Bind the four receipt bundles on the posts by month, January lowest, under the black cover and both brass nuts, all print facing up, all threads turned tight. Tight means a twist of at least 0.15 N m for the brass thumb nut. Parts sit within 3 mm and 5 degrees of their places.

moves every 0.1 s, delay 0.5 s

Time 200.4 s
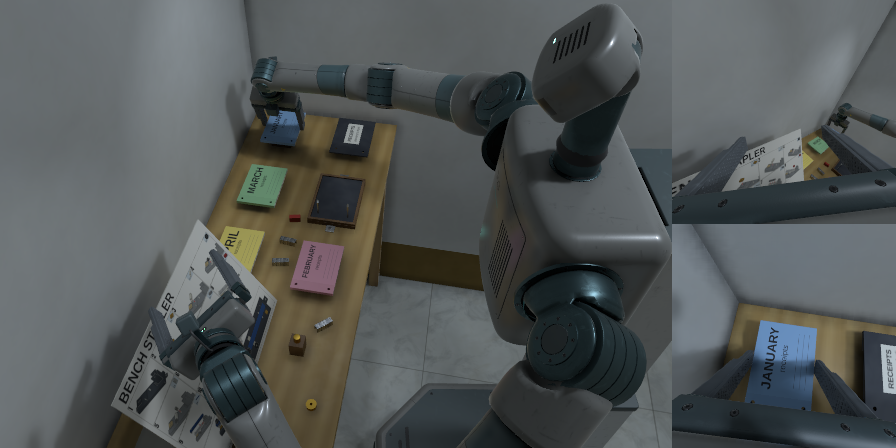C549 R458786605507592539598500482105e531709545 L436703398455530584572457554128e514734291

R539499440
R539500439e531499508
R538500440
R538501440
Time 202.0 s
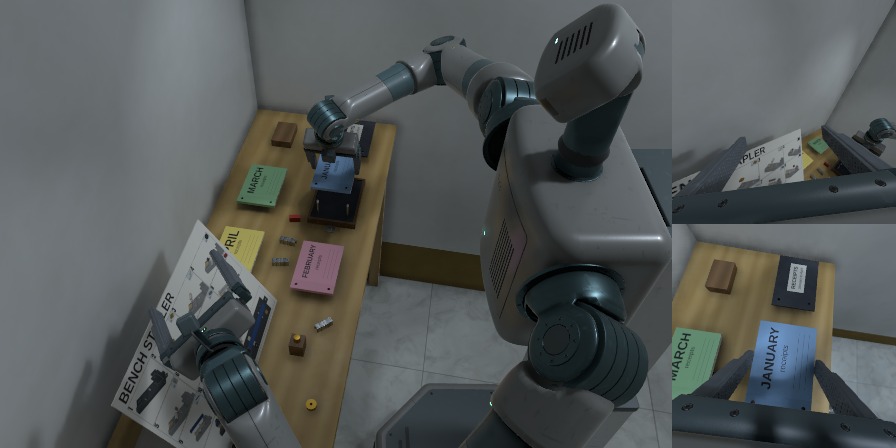C549 R499774541507592539598500482105e566703560 L436703397455529584572457554128e514734291

hold
R501499499
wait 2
R500503493
R499506488e492508495
R499509487e491507496
R499509490e492504497
R500509494e495503498
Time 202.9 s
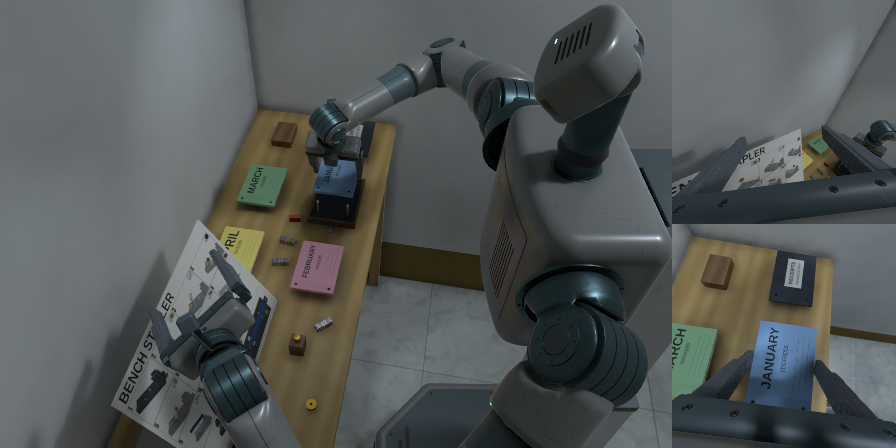C549 R500775540507592538598500482105e566704560 L436703398455530584572457554128e514734291

R501508497
R501509499
R501510499
R501514499
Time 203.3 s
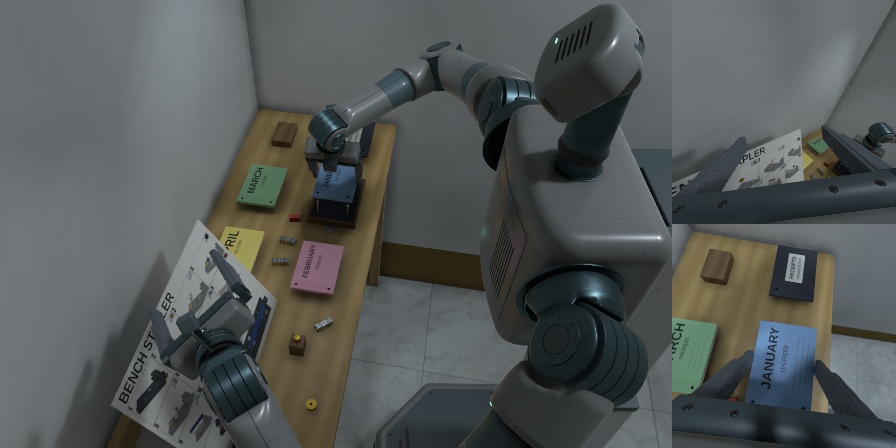C549 R499777537507592539598500482105e564705559 L436703397455530584572457554128e514734291

R501517499
R501519499
R501520499500500501500
R501519499
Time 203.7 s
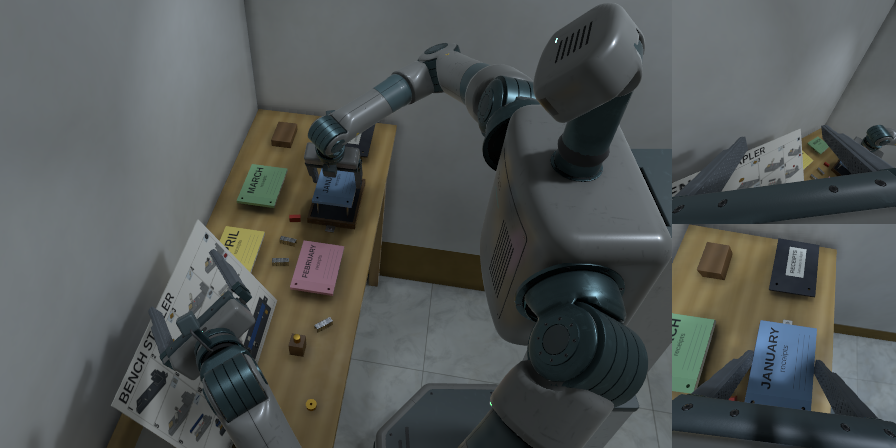C549 R499781536507592538598500482105e563706558 L436703398455530584572457554128e514734291

R501517499
R501511499
R501505499
hold
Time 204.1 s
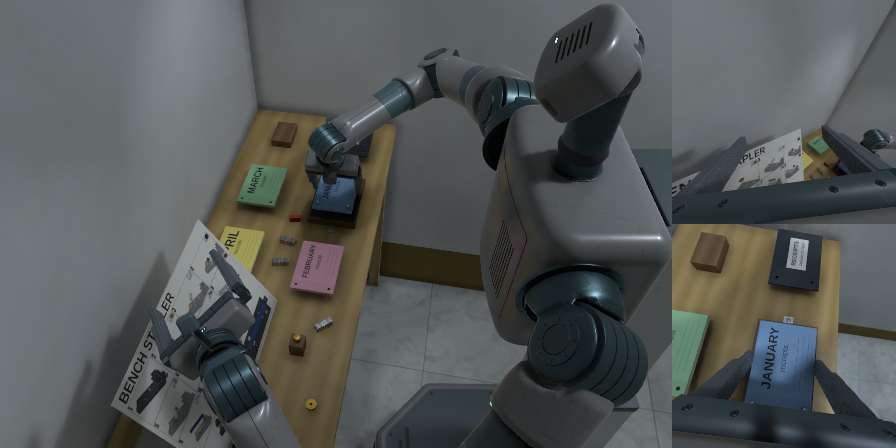C549 R499787536508592538598500481105e563709557 L436703397455530584572457554128e514734291

hold
R501499499500500500512
hold
hold
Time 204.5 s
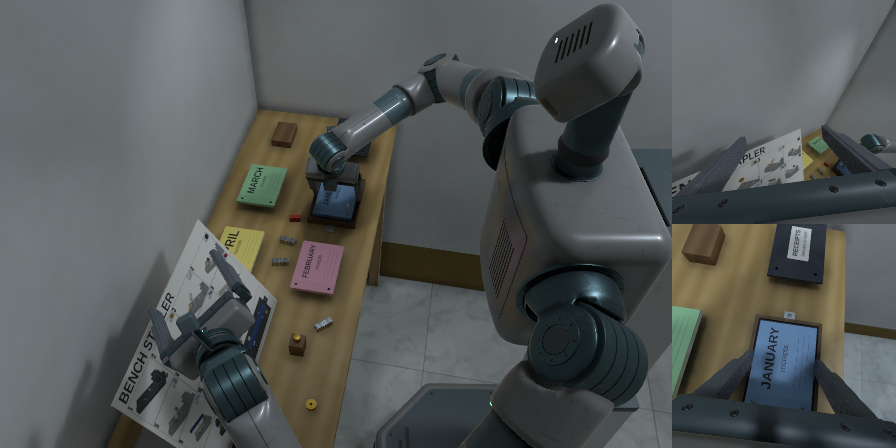C549 R499793536507592538598500481105e564712556 L436703398455530584572457554128e514734291

hold
R501493499500500500512
R501481499
R500466497
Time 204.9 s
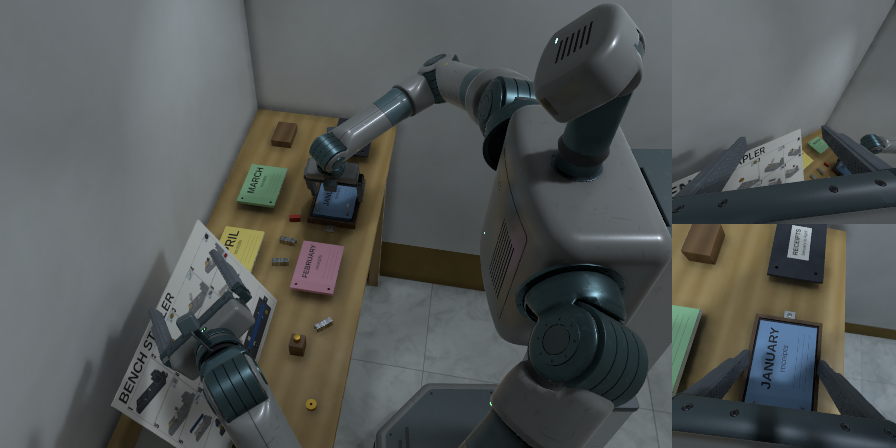C549 R499793536507592538598500482117e564712555 L436703397455529584572457554128e514734291

R499453492
R496456479499500501500
R493471461498500501500e474501495
R490488446497500500500e462509488
R488499438497500500500e452510483
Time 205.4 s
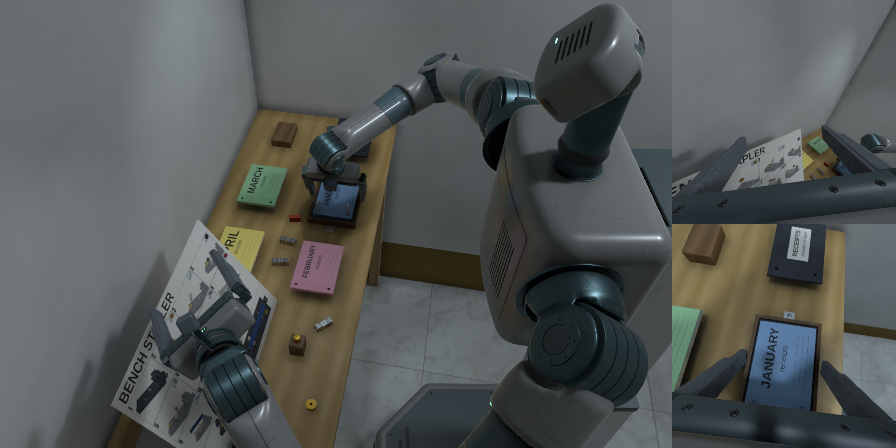C549 R499790536507592538598500482128e564710557 L436703398455530584572457554128e514734291

R487502436497500500500e449510480
R488504435497500500500e448508478
R488504435496500501500e447505475
R488504435496500501500e446502473
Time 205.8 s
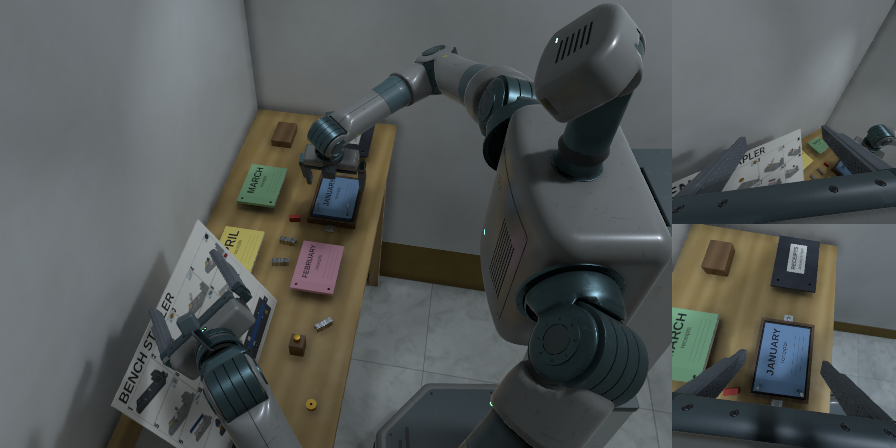C549 R498778530506593537598501482128e560708557 L436703398455529584572457554128e514734291

R488503436496500501500e446498471
R488503437496500500500e445495469
R489503443496500500500e450491471
R492503454e458491475
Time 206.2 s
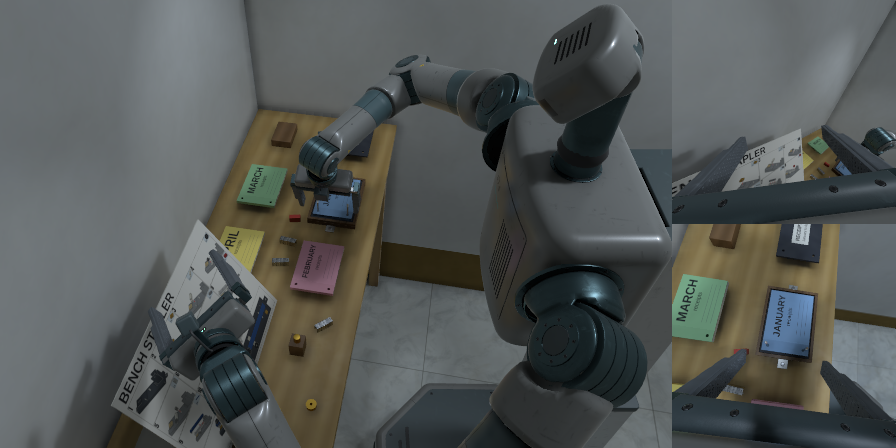C549 R494778509506594534598500482128e544711551 L436704397455530584572457554128e514734291

R495501468e471492482
hold
hold
hold
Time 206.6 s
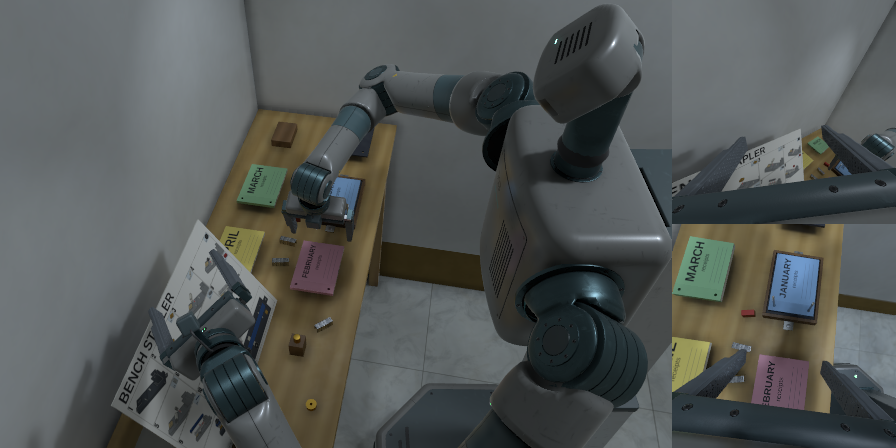C549 R489779487505595531598500482128e526711541 L436703397455529584572457554128e514734291

hold
hold
hold
hold
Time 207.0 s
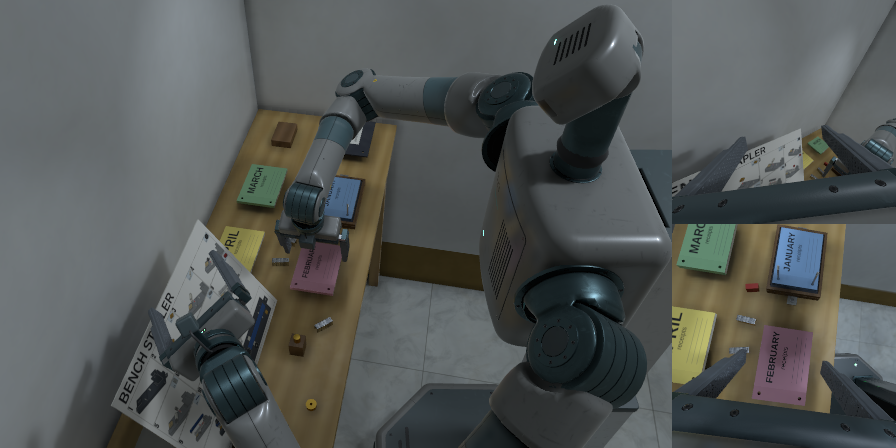C549 R487780475505596529598500482128e515708534 L436703397455529584572457554128e514734291

hold
R501500500
hold
hold
R502509500500500501494
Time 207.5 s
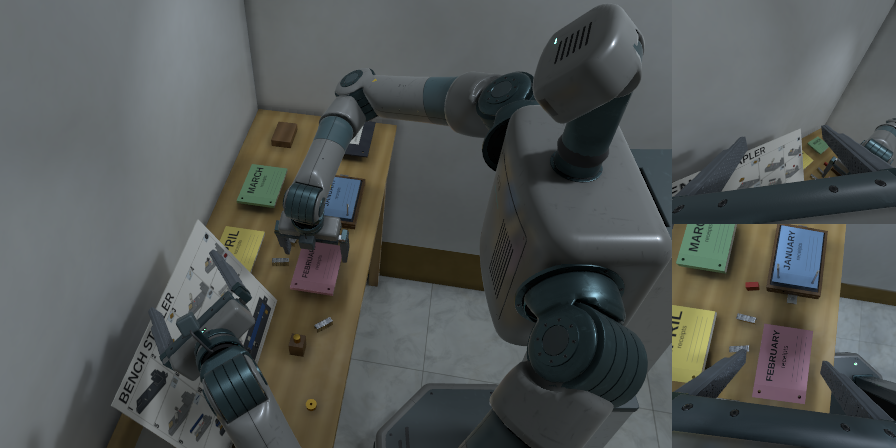C549 R487780474505596528598500482128e515708534 L436703397455529584572457554128e514734291

R503518500
R503523500
R502522499
R501519499
R501516500
R501511500
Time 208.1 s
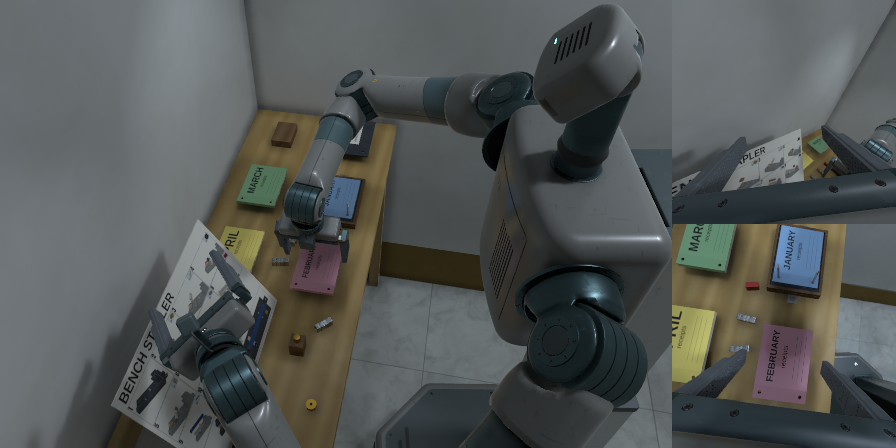C549 R487781474505596528598500482122e515708534 L436703397455529584572457554128e514734291

hold
hold
R501499500500500500478
hold
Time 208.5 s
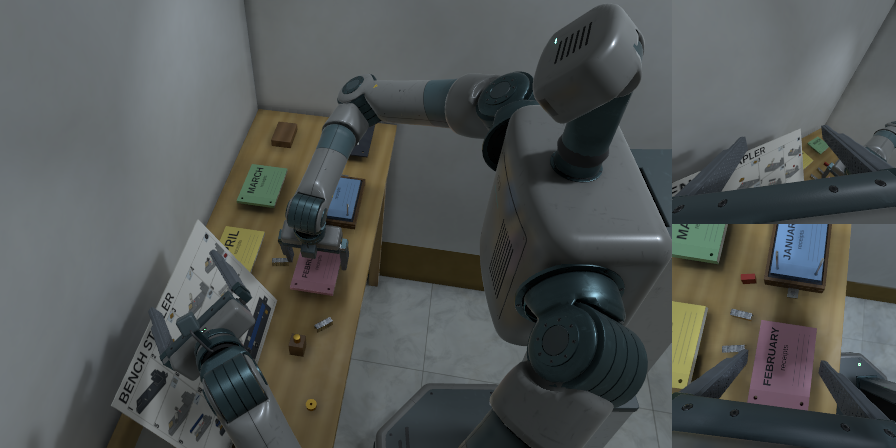C549 R487789474505596528598500482122e516712533 L436703397455529584572457554128e514734291

hold
hold
hold
hold
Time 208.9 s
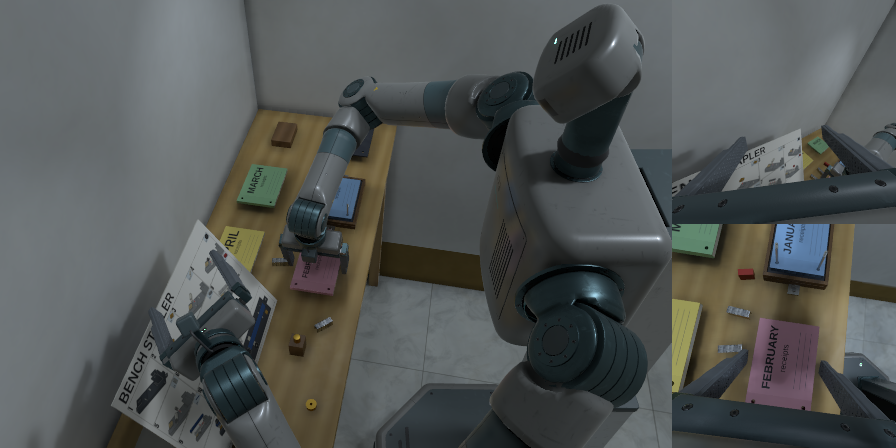C549 R487792474505596528598500482122e517713533 L436703397455529584572457554128e514734291

R501487499
R501474501
R502459507
R504453517e500467520
R508463533e510460530
R511477548e525461538
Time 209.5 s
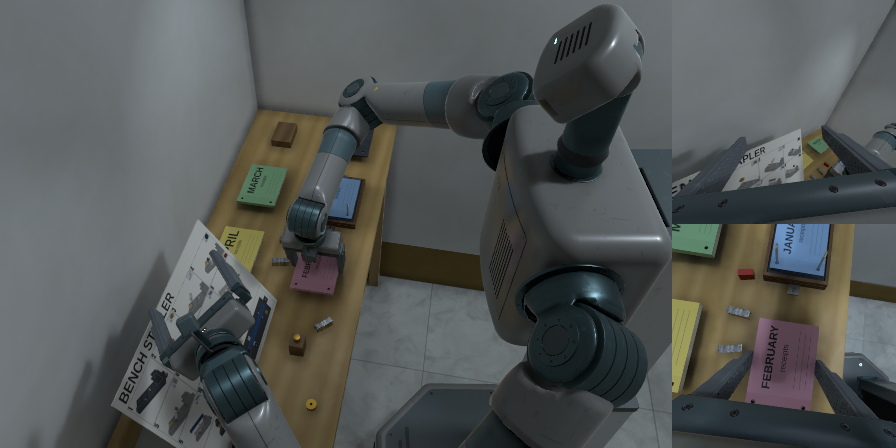C549 R488792475505596528598500482105e517713533 L436703397455529584572457554128e514734291

R514492559
R514498563
R514500564
R513500563
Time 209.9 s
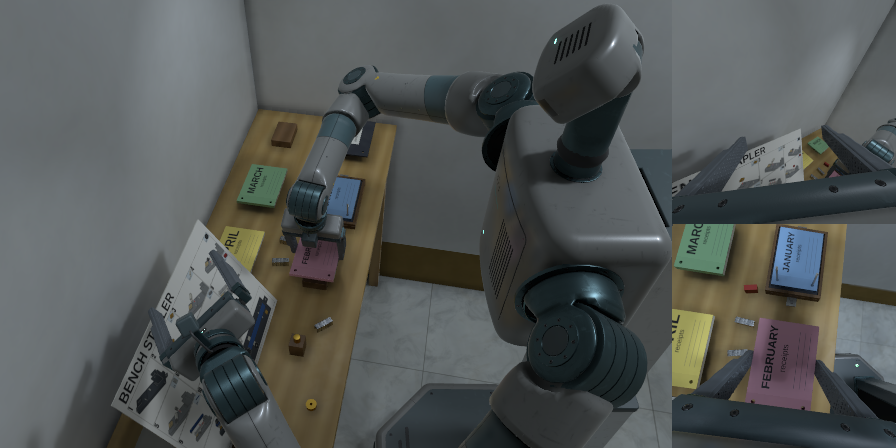C549 R488779478504596528598501482105e516707536 L436703397455529584572457554128e514734291

R513499563
R513499563
R513499562
R513500559
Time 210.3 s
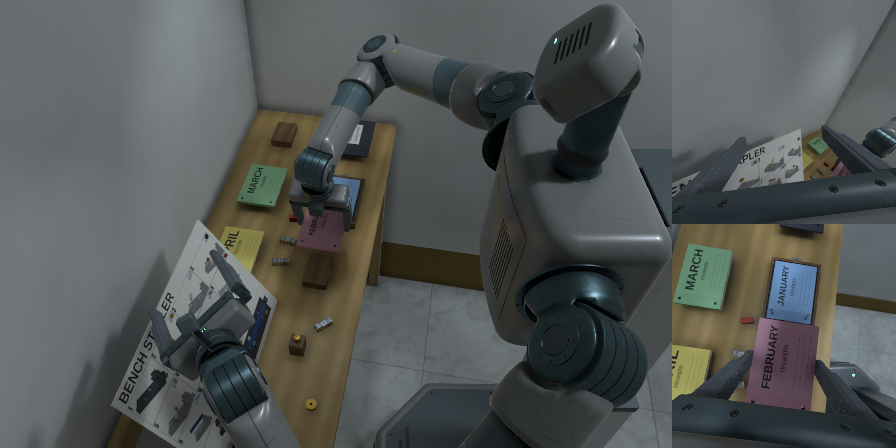C549 R492776497505596528598500482105e527695549 L436703397455529584572457554128e514734291

R511503548
R508505535
R505505519
hold
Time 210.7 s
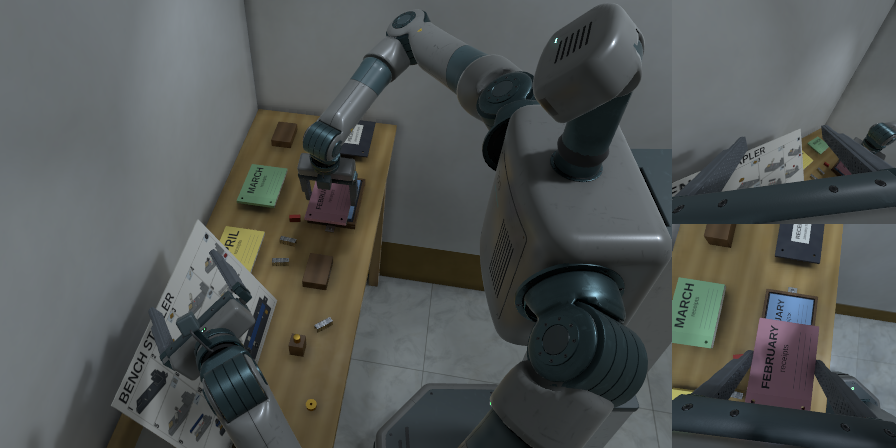C549 R496776519505596528598500482105e544687560 L436703397455529584572457554128e514734291

hold
hold
R501498499
hold
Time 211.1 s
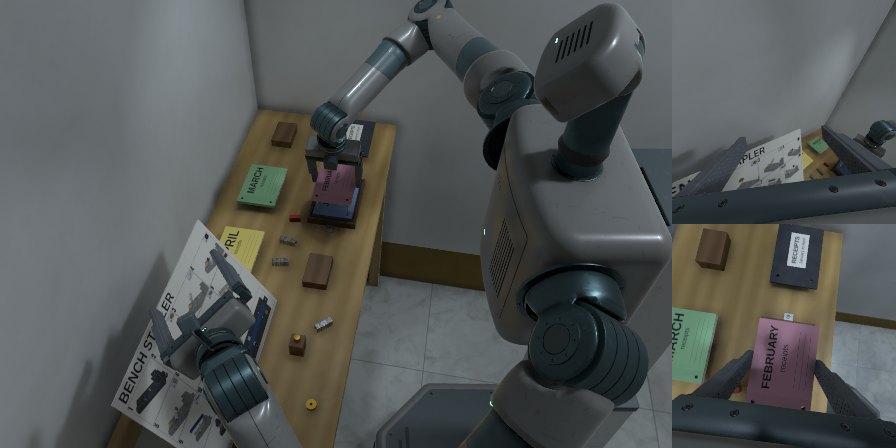C549 R499778535505596528598500482105e556680565 L436703398455530584572457554128e514734291

hold
R501498498
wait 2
R500501499
R500504499
R501507499
R501509499
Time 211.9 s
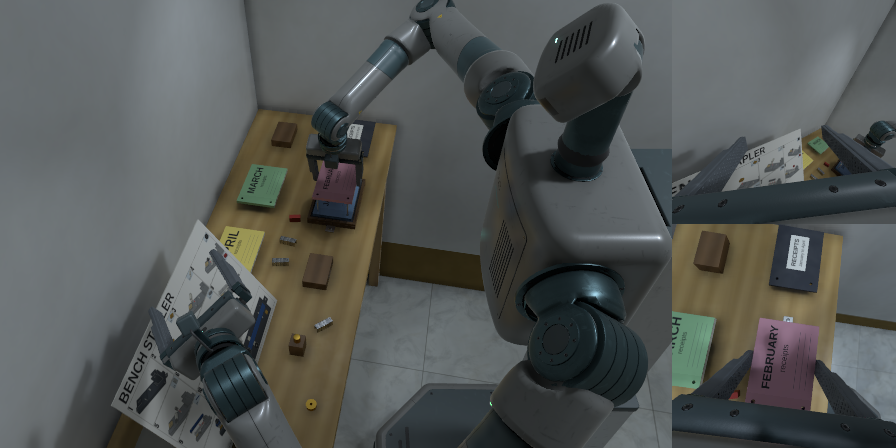C549 R499779536505596528598500482105e557679565 L436703398455530584572457554128e514734291

R501511499
R501513499
R501516499
R501519499500500501500
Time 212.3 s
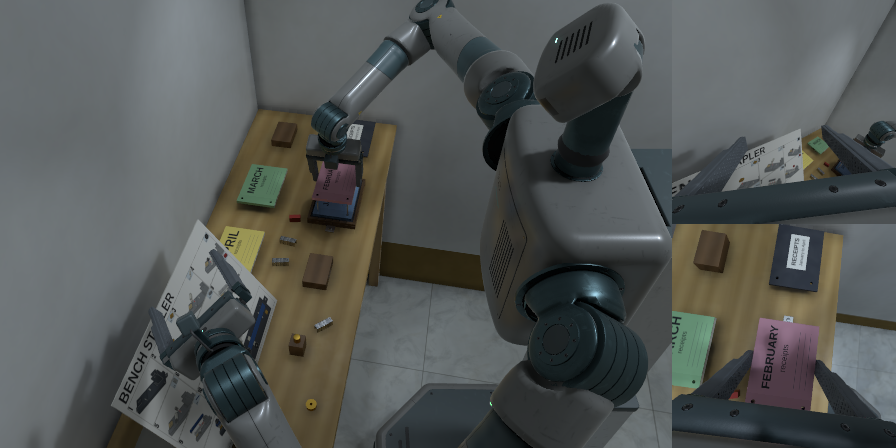C549 R499779536505596528598500482105e557680565 L436703397455530584572457554128e514734291

R501520499
R502518499
R501512499
hold
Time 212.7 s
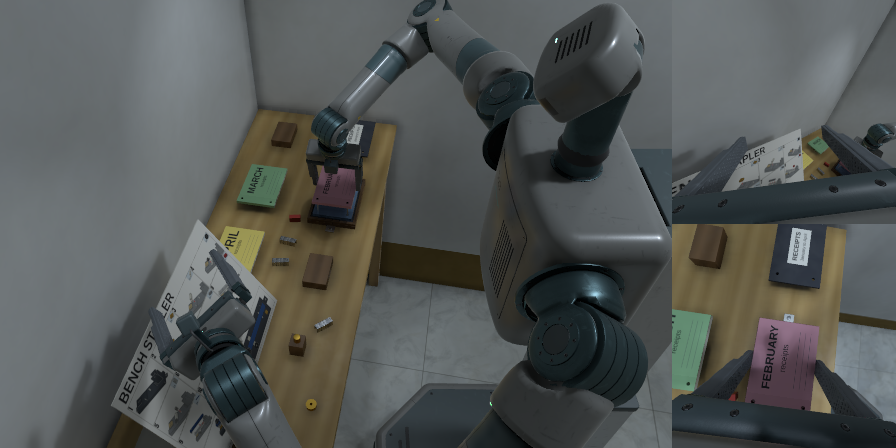C549 R499783536505596528598500482105e556681564 L436703398455530584572457554128e514734291

hold
hold
R501498499
hold
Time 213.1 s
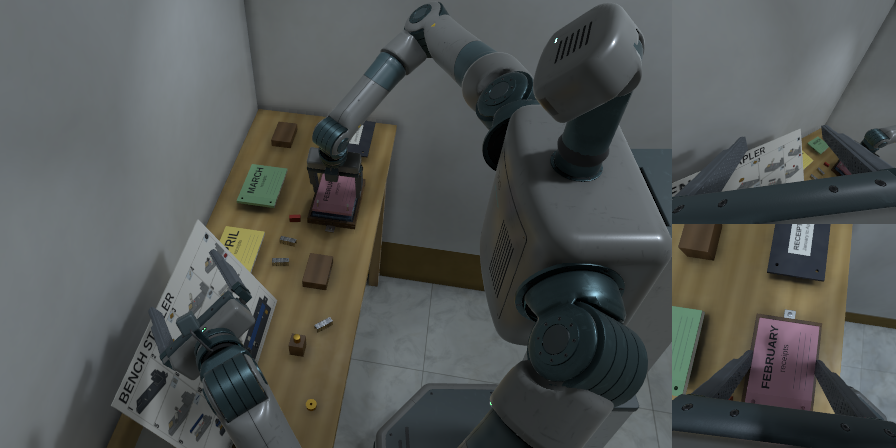C549 R499790536504596528598501482105e555684563 L436703398455530584572457554128e514734291

hold
R501499499500500500500
R501499499500500500512
hold
hold
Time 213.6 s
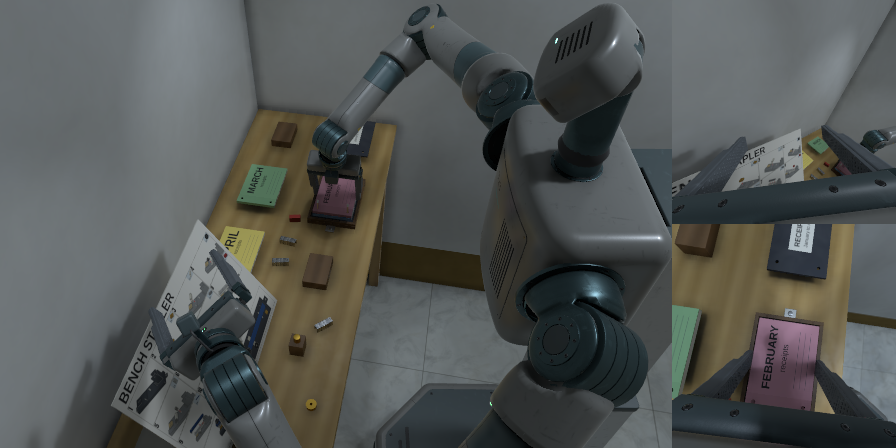C549 R499791536505596528598501482105e554685563 L436703398455530584572457554128e514734291

hold
R501494499500500500512
R501484499
R498471499
R491459501501500500500
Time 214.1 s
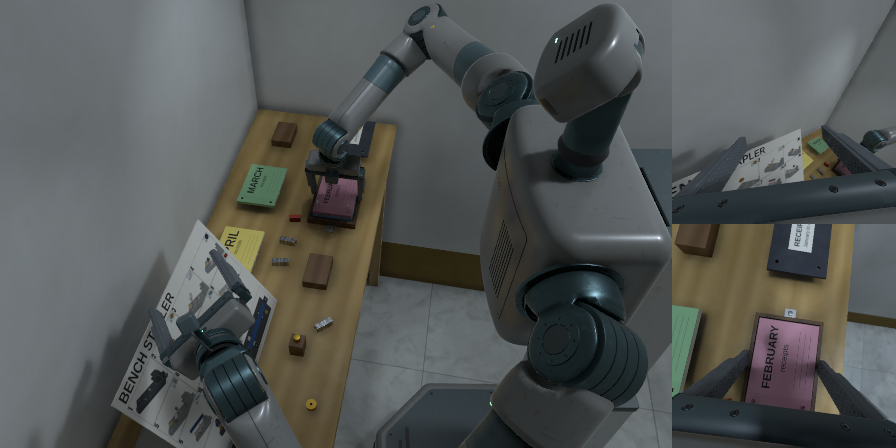C549 R499792536505596528598501482117e554685563 L436703397455529584572457554128e514734291

R479458503502500500500
R463471506
R449487509503500499500
R439499511503500499500
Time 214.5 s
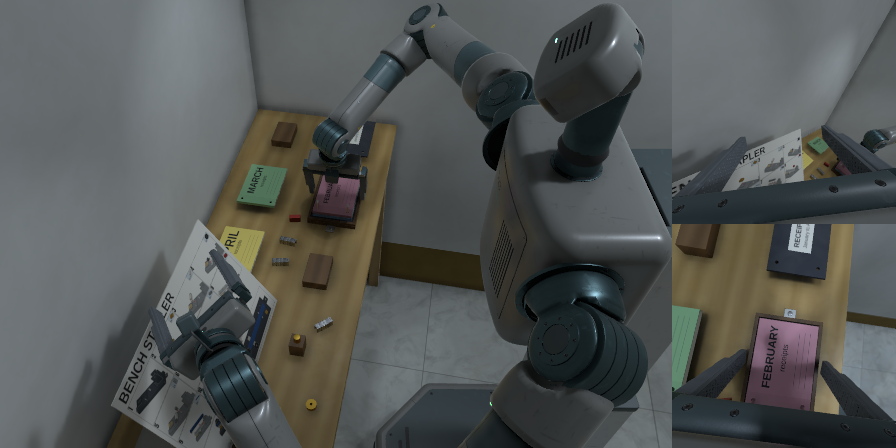C549 R499790536505596528598501482128e555684563 L436703398455530584572457554128e514734291

R437503512503501499500
R437503512503501500500
R438503512504500500500e453514476
R439502511504500500500
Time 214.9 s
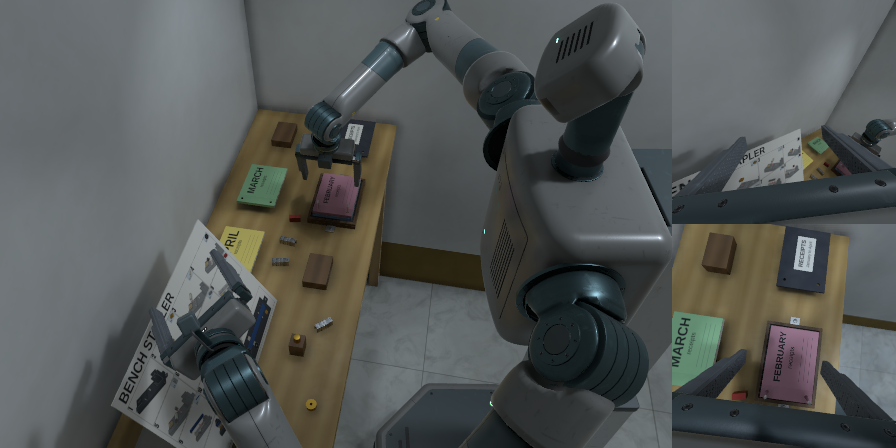C549 R493778537505596529598501482128e554681564 L436703397455529584572457554128e514734291

R443502510504500500500
R453502509
R466501506
R481500504502499501500
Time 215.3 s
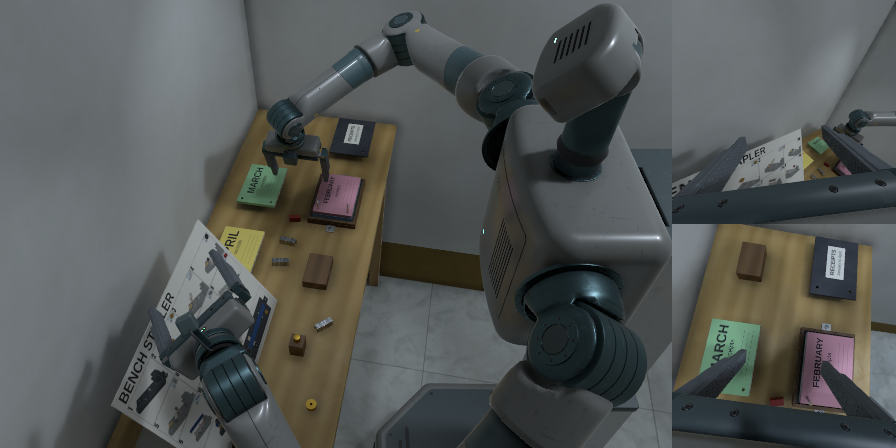C549 R472778541507595531598499481128e539688558 L436704398455530584572457554128e514734291

hold
hold
hold
hold
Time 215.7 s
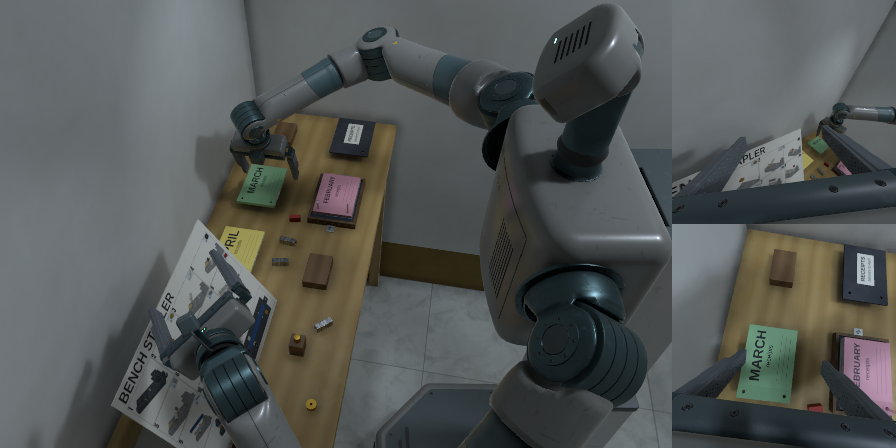C549 R452780544508594534598499480128e524691549 L436703397455530584572457554128e514734291

R501509499500500500494
R501518499
R502524499
R501522499
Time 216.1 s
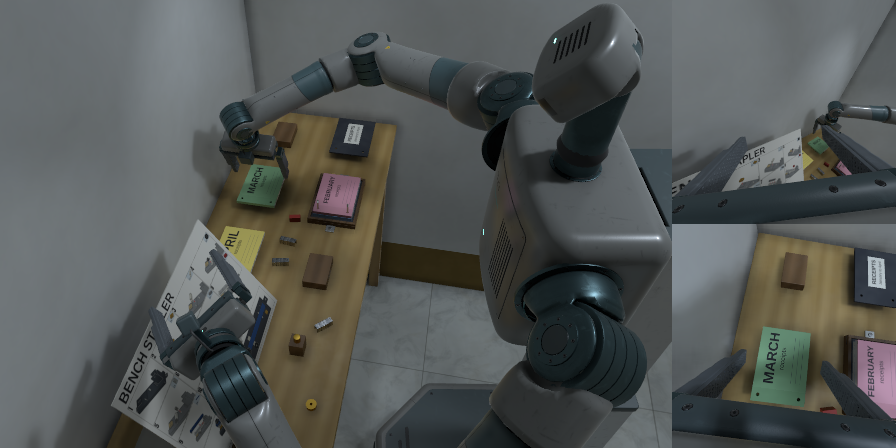C549 R447780546507593536598500481128e521692546 L436703397455529584572457554128e514734291

R501519500
R501515500
R501510500
hold
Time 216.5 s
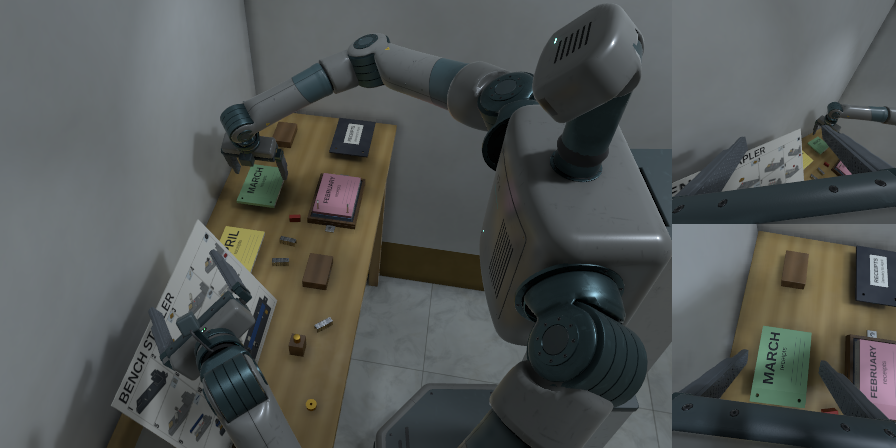C549 R447782546507593536598500481122e521693546 L436703397455530584572457554128e514734291

hold
R501499499500500501478
hold
hold
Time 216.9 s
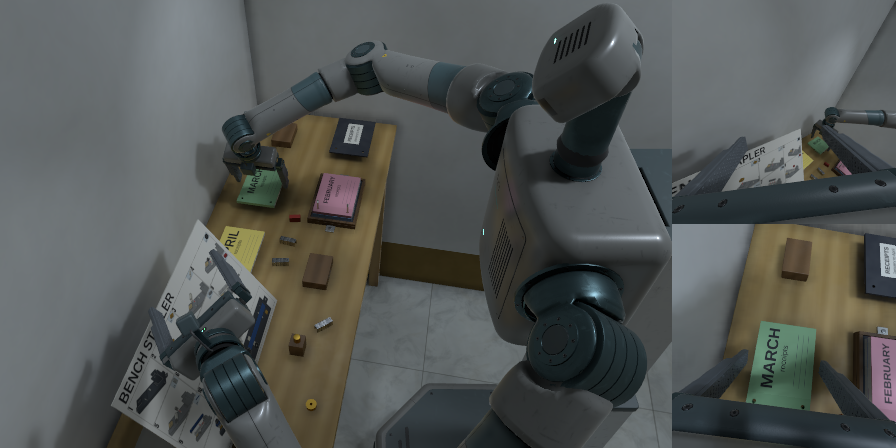C549 R447790546507593536598500481122e520697544 L436703397455530584572457554128e514734291

R501498499
hold
hold
R501486499
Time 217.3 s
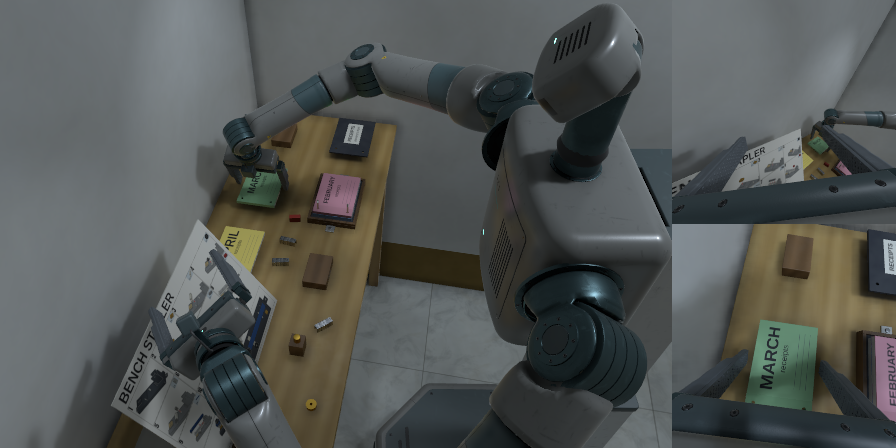C549 R447791546507593536598500481114e520698543 L436703397455529584572457554128e514734291

R503473499
R509458498
R519452496
R535461492
R551477489
R562491487
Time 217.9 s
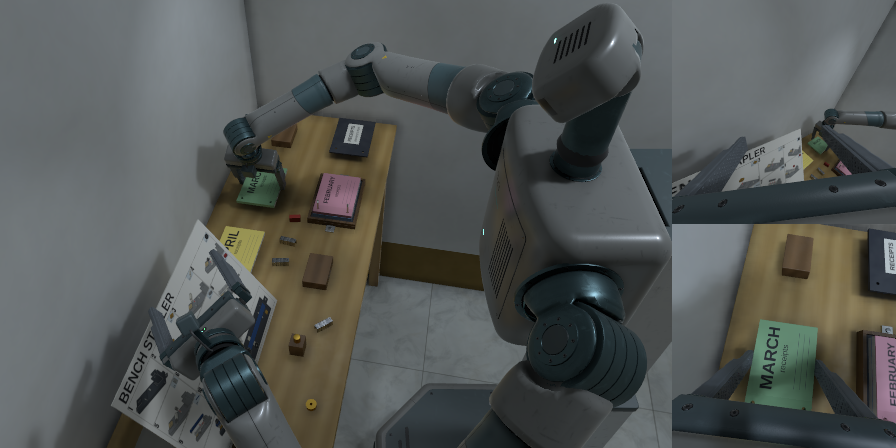C549 R447791546506593536598500481105e520697544 L436703398455530584572457554128e514734291

R565498487
R566501486
R566501486
R566501486
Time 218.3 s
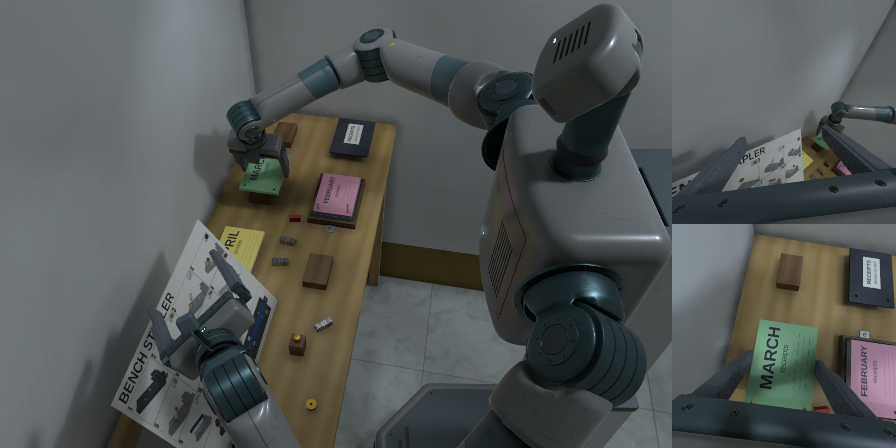C549 R452777545506593536598501482105e526690550 L436703397455529584572457554128e514734291

R563502487
R552504489
R538506492
R522505495
